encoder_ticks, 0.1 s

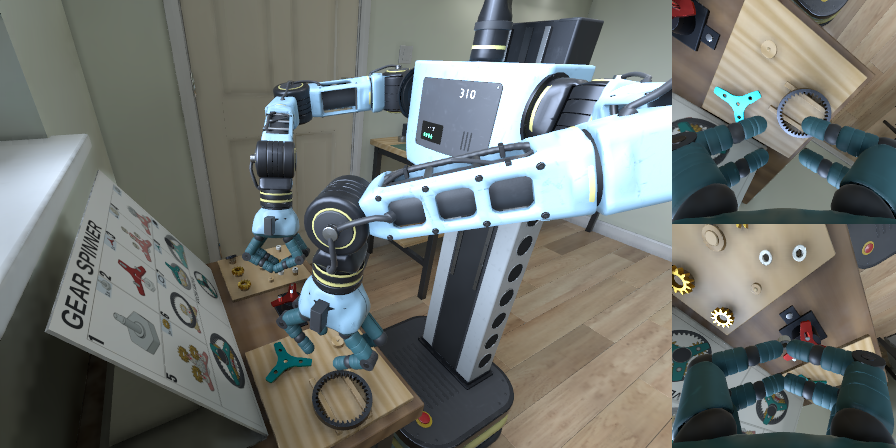R joints 83 26 -98 93 81 -65 -77, 497 -24 71, 12 20 -97, -82 57 2, 2, tips 19 -8 109, 19 10 110, -19 6 107, -19 -6 107. L joints 102 45 -119 96 99 -65 -9, 500 206 86, 2 -7 -100, -57 82 -7, 29, tips 19 23 109, 19 -23 109, -19 -23 109, -19 23 109. Torso joints 603. Base. Camera 650 480 449, -44 -77 -46, -88 48 3
2995,2349,931,3102,2969,1303,1173,2,19,-8,109,19,10,110,-19,6,107,-19,-6,107,3212,2561,694,3140,3175,1305,1947,29,19,23,109,19,-23,109,-19,-23,109,-19,23,109,603,0,0,2048

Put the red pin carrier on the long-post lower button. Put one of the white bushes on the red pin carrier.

2990,2247,929,3021,3009,1312,1036,0,19,-4,107,19,2,104,-19,2,104,-19,-2,104,3218,2634,685,3121,3177,1289,1856,29,19,23,109,19,-23,109,-19,-23,109,-19,23,109,602,0,0,2048
